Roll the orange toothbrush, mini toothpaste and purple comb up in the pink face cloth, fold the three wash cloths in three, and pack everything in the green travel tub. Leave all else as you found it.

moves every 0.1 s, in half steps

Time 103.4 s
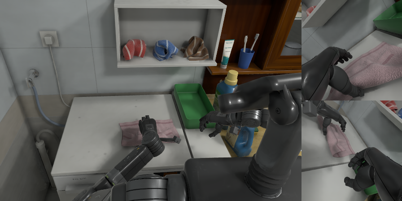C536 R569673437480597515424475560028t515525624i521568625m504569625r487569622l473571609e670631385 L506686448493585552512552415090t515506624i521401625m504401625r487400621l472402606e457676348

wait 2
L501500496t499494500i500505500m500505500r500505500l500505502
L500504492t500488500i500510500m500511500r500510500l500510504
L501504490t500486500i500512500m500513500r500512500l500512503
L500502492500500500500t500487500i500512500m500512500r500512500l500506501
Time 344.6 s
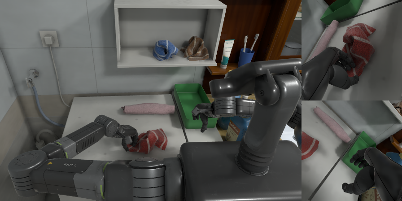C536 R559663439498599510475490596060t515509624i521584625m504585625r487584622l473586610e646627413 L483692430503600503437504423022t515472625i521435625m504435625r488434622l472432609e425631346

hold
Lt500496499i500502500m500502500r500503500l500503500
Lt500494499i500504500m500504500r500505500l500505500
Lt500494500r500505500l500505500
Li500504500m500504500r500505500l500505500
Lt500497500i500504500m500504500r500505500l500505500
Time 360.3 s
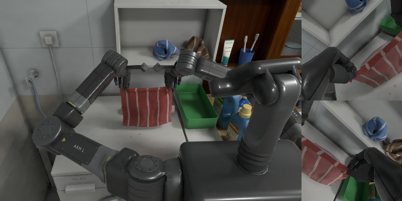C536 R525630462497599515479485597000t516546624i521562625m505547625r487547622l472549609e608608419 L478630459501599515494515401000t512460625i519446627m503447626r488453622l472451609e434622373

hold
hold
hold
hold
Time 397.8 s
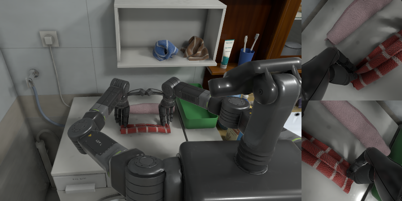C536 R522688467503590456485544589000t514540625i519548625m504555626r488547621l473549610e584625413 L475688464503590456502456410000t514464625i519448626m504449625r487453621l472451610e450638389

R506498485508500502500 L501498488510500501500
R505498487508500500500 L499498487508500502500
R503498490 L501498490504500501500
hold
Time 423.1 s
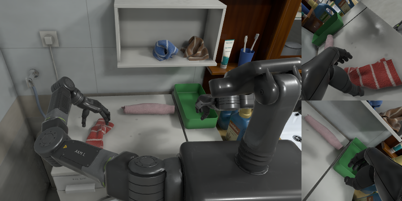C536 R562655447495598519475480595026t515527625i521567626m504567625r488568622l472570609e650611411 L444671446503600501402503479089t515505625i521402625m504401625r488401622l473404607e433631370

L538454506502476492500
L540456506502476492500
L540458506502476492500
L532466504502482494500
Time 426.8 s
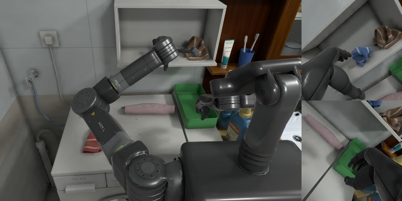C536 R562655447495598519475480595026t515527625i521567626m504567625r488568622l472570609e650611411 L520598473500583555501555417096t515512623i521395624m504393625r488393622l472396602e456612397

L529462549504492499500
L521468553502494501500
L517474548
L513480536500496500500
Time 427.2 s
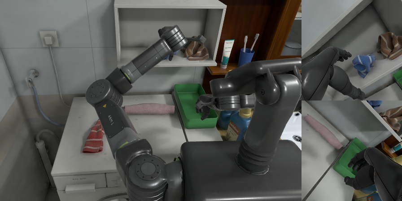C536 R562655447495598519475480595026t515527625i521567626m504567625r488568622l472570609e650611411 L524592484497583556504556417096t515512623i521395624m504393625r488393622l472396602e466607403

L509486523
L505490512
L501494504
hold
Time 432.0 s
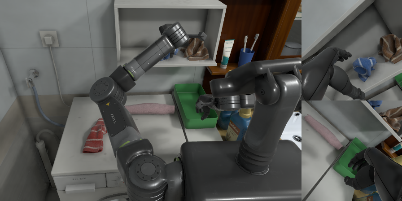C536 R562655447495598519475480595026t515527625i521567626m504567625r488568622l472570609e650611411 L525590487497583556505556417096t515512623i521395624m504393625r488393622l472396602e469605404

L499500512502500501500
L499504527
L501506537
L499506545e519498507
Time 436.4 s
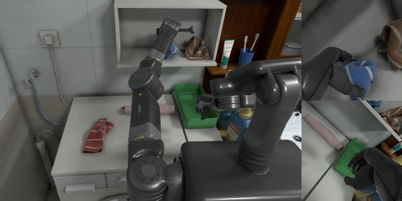C536 R562655447495598519475480595026t515527625i521567626m504567625r488568622l472570609e650611411 L524606520498593537506537407091t515505624i521401626m504397625r488397622l472398603e500599411

Lt500494500i500500499m500506500r500504500l500504502
Lt500495500r500504500
Lt500494500i500496498m500505500r500504500l500503502
Lt500493500i500496498m500505500r500504500
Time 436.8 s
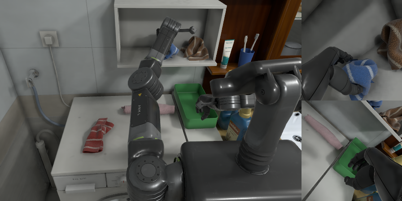C536 R562655447495598519475480595026t515527625i521567626m504567625r488568622l472570609e650611411 L524606520498593537506537407079t515498624i521405627m504403625r488402622l472401605e500599411

Lt500494500i500496498m500505500r500504500l500502501
Lt500494500i500491497m500505500r500504500l500505502
Lt500495500m500505500r500504500l500505502
Lt500496500m500505500r500504500l500505502
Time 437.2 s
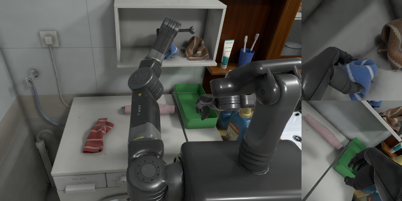C536 R562655447495598519475480595026t515527625i521567626m504567625r488568622l472570609e650611411 L524606520498593537506537407070t515490624i520402627m504409625r488406622l472408608e500599411

Lt500496500m500505500r500504500l500506501
Lt500497500m500505500r500504500
Lt500497500m500505500r500504500l500504500
Lt500497500m500505500r500505500l500504500
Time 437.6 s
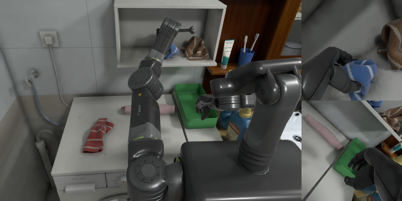C536 R562655447495598519475480595026t515527625i521567626m504567625r488568622l472570609e650611411 L524606520498593537506537407064t515487624i520401626m504415625r488411622l473414609e500599411

Lm500505500r500505500l500504500
Lt500497500m500505500r500505500l500504500
Lm500505500r500505500l500504500
Lt500497500m500505500r500505500l500504500
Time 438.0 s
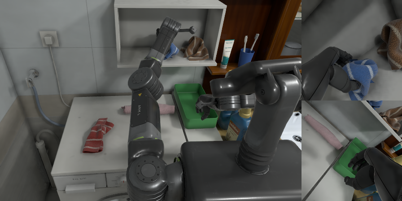C536 R562655447495598519475480595026t515527625i521567626m504567625r488568622l472570609e650611411 L524606520498593537506537407058t515484624i520400626m504421625r488417622l473419609e500599411

Lm500505500r500505500l500504500
Lt500497500m500505500r500505500l500504500
Lm500505500r500505500l500504500
Lt500497500m500505500r500505500l500504500
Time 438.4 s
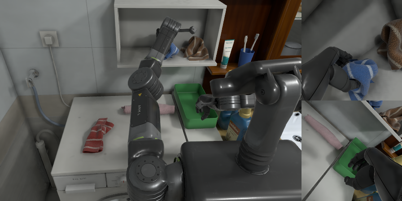C536 R562655447495598519475480595026t515527625i521567626m504567625r488568622l472570609e650611411 L524606520498593537506537407052t515481624i520400626m504427625r488423622l473424609e500599411

Lm500505500r500505500l500504500
Lt500497500m500505500r500505500l500504500
Lt500497500m500505500r500505500l500505500
Lm500505500r500505500l500505500
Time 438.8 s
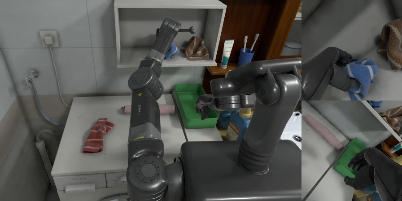C536 R562655447495598519475480595026t515527625i521567626m504567625r488568622l472570609e650611411 L524606520498593537506537407046t515478624i520400626m504433625r488429622l473429609e500599411

Lt500497500m500505500r500505500l500505500
Lt500497500m500505500r500505500l500505500
Lt500497500m500505500r500505500l500505500
Lt500496500m500505500r500505500l500505500
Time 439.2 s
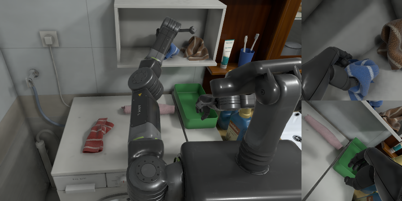C536 R562655447495598519475480595026t515527625i521567626m504567625r488568622l472570609e650611411 L524606520498593537506537407040t515475624i520400626m504439625r488435622l473436609e500599411

Lm500505500r500506500l500505500
Lt500496500m500505500r500506500l500505500
Lt500496500m500505500r500506500l500505500
Lt500496500m500505500r500506500l500506500
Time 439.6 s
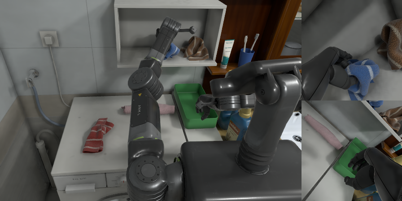C536 R562655447495598519475480595026t515527625i521567626m504567625r488568622l472570609e650611411 L524606520498593537506537407033t516471624i520400626m504445625r488442622l473442609e500599411

Lt499496500m500505500r500506500l500506500
Lt499496500m500505500r500506500l500506500
Lt500496500m500506500r500506500l500506500
Lt500495500r500506499
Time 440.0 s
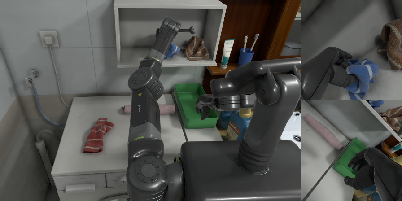C536 R562655447495598519475480595026t515527625i521567626m504567625r488568622l472570609e650611411 L524606520498593537506537407028t515468625i520400626m504450626r488449622l472449610e500599411

Lt500494500
Lt500493500
Lt500492499
Lt500494498i501497499m500504498r499492501l499495500
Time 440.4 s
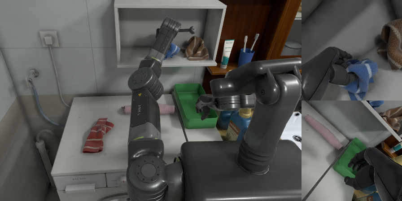C536 R562655447495598519475480595026t515527625i521567626m504567625r488568622l472570609e650611411 L524606520498593537506537407026t515466626i520400626m504450628r488453621l472451610e500599411

Lt501486495i500502500m501506496r500478500l500479500
Lt502478492i500506501m501509495l500479500
Lt502474490i500509502m501510495
hold
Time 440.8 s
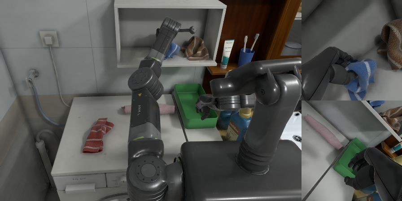C536 R562655447495598519475480595026t515527625i521567626m504567625r488568622l472570609e650611411 L524606520498593537506537407014t517457623i520409628m503448628r488433621l472431610e500599411

Lt500482492
hold
Lt498491496
hold
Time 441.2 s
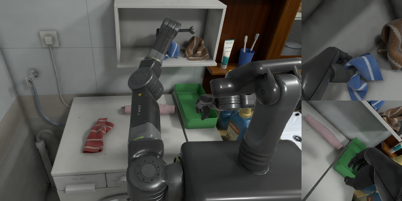C536 R562655447495598519475480595026t515527625i521567626m504567625r488568622l472570609e650611411 L524606520498593537506537407002t520447620i521411629m502449628r488431621l472430610e500599411

L499500496
hold
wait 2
L499498496
hold
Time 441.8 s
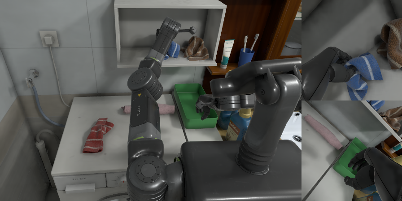C536 R562655447495598519475480595026t515527625i521567626m504567625r488568622l472570609e650611411 L524606520498593537505537407001t520447620i521411629m502449628r488431621l472430610e500599411

hold
L499500496
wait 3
L499498496
hold
hold
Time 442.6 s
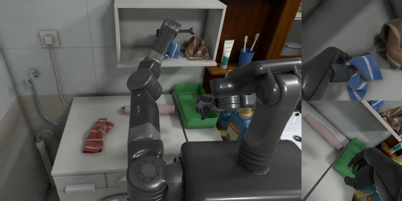C536 R562655447495598519475480595026t515527625i521567626m504567625r488568622l472570609e650611411 L524607520498593537505537407001t520447620i521411629m502449628r488431621l472430610e499600411

L499500496
hold
hold
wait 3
L497500495
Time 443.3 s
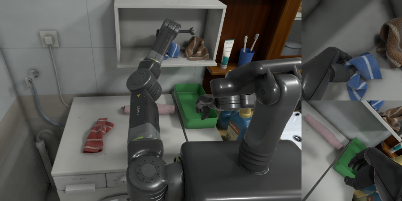C536 R562655447495598519475480595026t515527625i521567626m504567625r488568622l472570609e650611411 L524607520498593537505537407001t520447620i521411629m502449628r488431621l472430610e499600411

hold
hold
hold
L501498496
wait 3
L498494493
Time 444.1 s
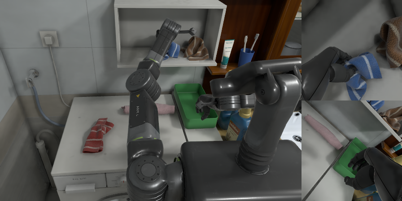C536 R562655447495598519475480595026t515527625i521567626m504567625r488568622l472570609e650611411 L524607520498593537505537407001t520447620i521411629m502449628r488431621l472430610e498600411

L496488491504500501500
L496478484508500502500
L495472478510500501500
L492466469513500499500
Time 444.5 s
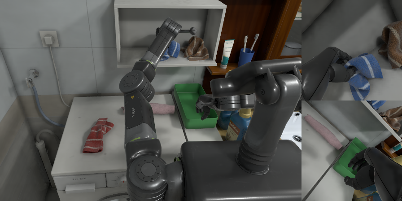C536 R562655447495598519475480595026t515527625i521567626m504567625r488568622l472570609e650611411 L523603517498591542505542410001t520446620i521411629m502450627r488431621l472430610e493602411

L490466458515500500500e437512490
L487470445e437504488
L487478437
L486486432498500499500
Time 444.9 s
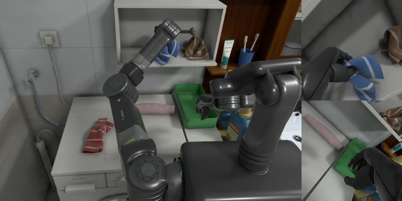C536 R562655446495598519475480595026t515527625i521567626m504567625r488568622l472570609e650611411 L521598506497588548505548412001t520446620i521411629m502450627r488431621l472430610e479604408

L488490429496500499500
L486492426
L487492424496500501500
L486494426496500501500
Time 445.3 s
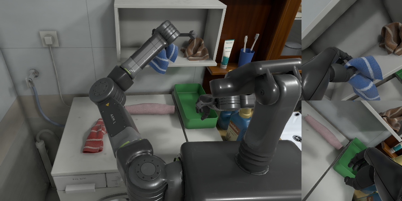C536 R562655447495598519475480595026t515527625i521567626m504567625r488568622l472570609e650611411 L518597491497589546505546411001t520446620i521411629m502450627r488431621l472430610e469606404

L488494427
L487494429496500499500e464496480
L485496430
L480502435494500500500
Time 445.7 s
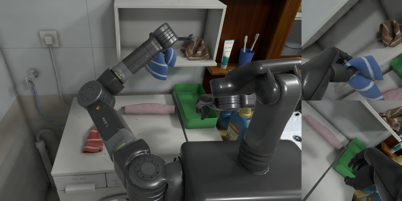C536 R562655447495598519475480595026t515527625i521567626m504567625r488568622l472570609e650611411 L515596476498589545506545411001t520446620i521411629m502450627r488431621l472430610e460606400

L473516444
L466526454492500500500
L460536463492500500500
L457542468492500500500
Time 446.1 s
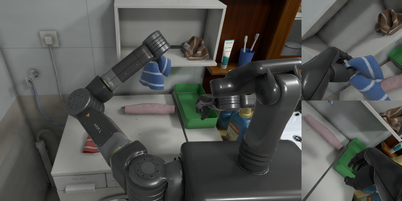C536 R562655447495598519475480595026t515527625i521567626m504567625r488568622l472570609e650611411 L508603467497592540505540409001t520446620i521411629m502450627r488431621l472430610e452610394

L454544470492500498500
L454544470492500498500
L454544471492500500500
L454546471492500500500
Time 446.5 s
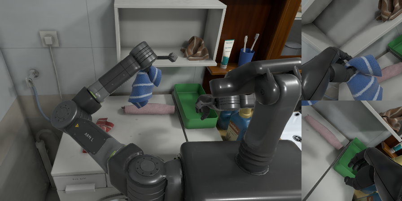C536 R562655446495598519475480595026t515527625i521567626m504567625r488568622l472570609e650611411 L498613461498594535506535406001t520446620i521411629m503450627r488431621l472430610e443616386

L454546471492500500500
L458546472492500500500e461514451
L461548473492500500500
L465554476490500499500
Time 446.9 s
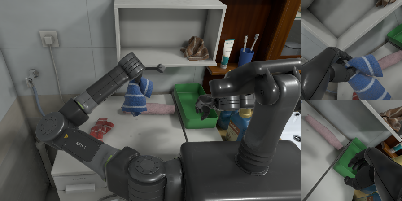C536 R562655446495598519475480595026t515527625i521567626m504567625r488568622l472570609e650611411 L488624455499596529506529405001t520446620i521411629m503450627r488431621l472430610e435620376

L468556479490500499500
L473554483492500500500
L477552486494500500500
L483542487494500500500
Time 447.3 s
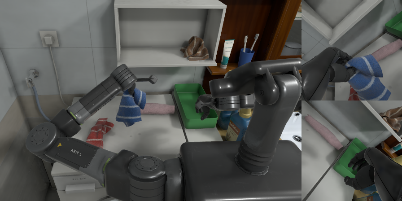C536 R562655447495598519475480595026t515527625i521567626m504567625r488568622l472570609e650611411 L483636452499597524506524403001t521446620i521411629m503450627r488431621l472430610e431624367

L488532491
L493520494
L497512495498500499500
hold
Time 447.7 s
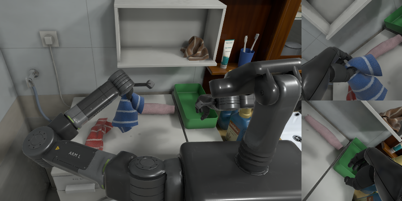C536 R562655447495598519475480595026t515527625i521567626m504567625r488568622l472570609e650611411 L481640450499598522506522403001t521446620i521411629m503450627r488431621l472430610e429625364

hold
hold
hold
hold
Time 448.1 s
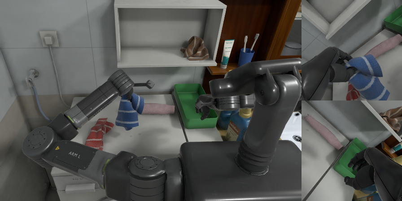C536 R562655447495598519475480595026t515527625i521567626m504567625r488568622l472570609e650611412 L481640450499598522506522403001t521446620i521411629m503450627r488431621l472430610e429625364

L504496499
L506496500
hold
L503496497
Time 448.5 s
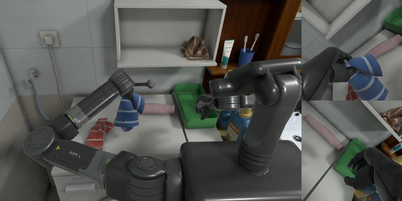C536 R562655447495598519475480595026t515527625i521567626m504567625r488568622l472570609e650611412 L481640451499598522506522403001t521446620i521411629m503450627r488431621l472430610e429625364

hold
hold
hold
hold
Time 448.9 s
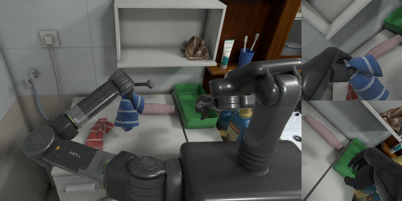C536 R561655447495598519475480595026t515527625i521567626m504567625r488568622l472570609e650611412 L481640451499598522506522403001t521446620i521411629m503450627r488431621l472430610e429625364

hold
hold
hold
hold
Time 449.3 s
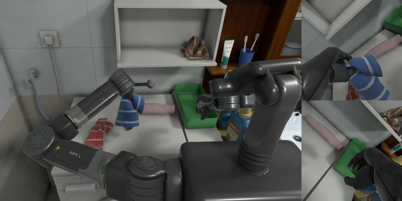C536 R562655447495598519475480595026t515527625i521567626m504567625r488568622l472570609e650611412 L481640451499598522506522403001t521446620i521411629m503450627r488431621l472430610e429625364

hold
hold
hold
hold
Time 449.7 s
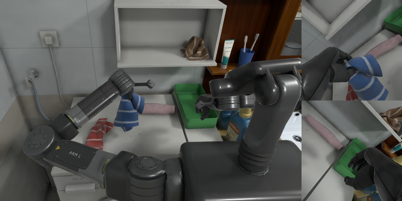C536 R562655447495598519475480595026t515527625i521567626m504567625r488568622l472570609e650611412 L481640451499598522506522403001t521446620i521411629m503450627r488431621l472430610e429625364

hold
hold
hold
hold
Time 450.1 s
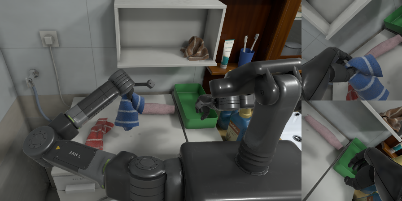C536 R562655447495598519475480595026t515527625i521567626m504567625r488568622l472570609e650611411 L481640451499598522506522403001t521446620i521411629m503450627r488431621l472430610e429625364

hold
hold
hold
hold
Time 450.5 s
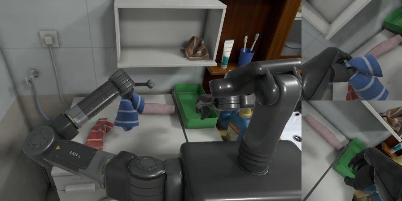C536 R562655447495598519475480595026t515527625i521567626m504567625r488568622l472570609e650611412 L481640451499598522506522403001t521446620i521411629m503450627r488431621l472430610e429625364

hold
hold
L502502499
L502510499
L505524497
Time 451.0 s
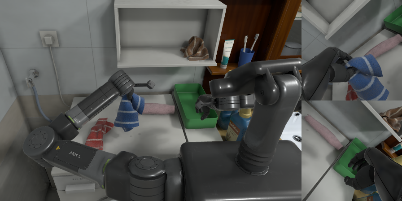C536 R562655447495598519475480595026t515527625i521567626m504567625r488568622l472570609e650611411 L481641451499598521506522403001t521446620i521411629m503450627r488431621l472430610e429626364

L507534498498500501500
L509542498
L513546497498500499500
L522548495498500499500
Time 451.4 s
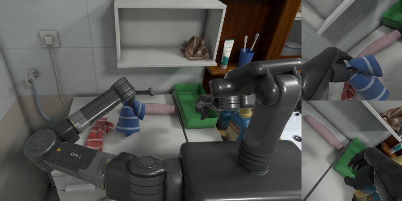C536 R562655447495598519475480595026t515527625i521567626m504567625r488568622l472570609e650611412 L483650451499598520506520402001t521446620i521411629m503450627r488431621l472430610e430629363

L528546495
L533542494
L537540493498500499500e511514515
L539540492
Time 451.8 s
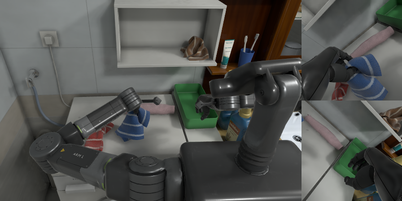C536 R562655447495598519475480595026t515527625i521567626m504567625r488568622l472570609e650611412 L489660450499598519506519402001t521446620i521411629m503450627r488431621l472430610e431633366

L539538492
L539538492498500501500
L541538492
L543534493498500499500
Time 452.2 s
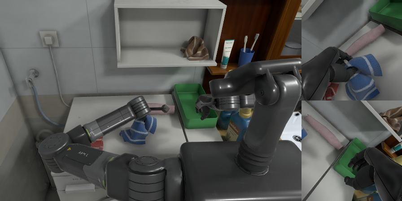C536 R562655447495598519475480595026t515527625i521567626m504567625r488568622l472570609e650611412 L497669449499598517505517402001t521446620i521411629m503450627r488431621l472430610e435638370

L543532493496500499500
L545532493496500499500
L545532493496500501500m502509495
L547532494496500501500
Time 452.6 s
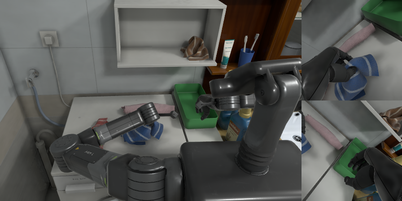C536 R562655447495598519475480595026t515527625i521567626m504567625r488568622l472570609e650611412 L506677447499599514506514401001t521446620i521411629m503450627r488431621l472430610e440643375

L547528494496500499500
L543524493494500498500
L537520493e527510524
L526512496498500501500
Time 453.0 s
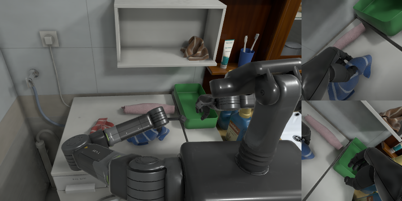C536 R562655447495598519475480595026t515527625i521567626m504567625r488568622l472570609e650611412 L515682446500599511506511401001t521446620i521411629m503450627r488431621l472430610e446647380

L517506498498500501500
L509502498
hold
hold
